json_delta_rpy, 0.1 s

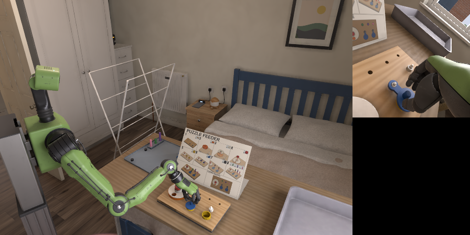R 546 -449 71, 3 -3 -100, 52 -85 4, 27, tips 15 26 125, 24 68 126, 6 68 126, -10 40 66. Base. Camera -45 -1176 995, 52 74 -44, 81 -58 -2

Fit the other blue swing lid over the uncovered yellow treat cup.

{"arm": {"position": {"x": -9.0, "y": 7.7, "z": 11.8}, "rotation": {"roll": 0.4, "pitch": 0.2, "yaw": -1.6}}}
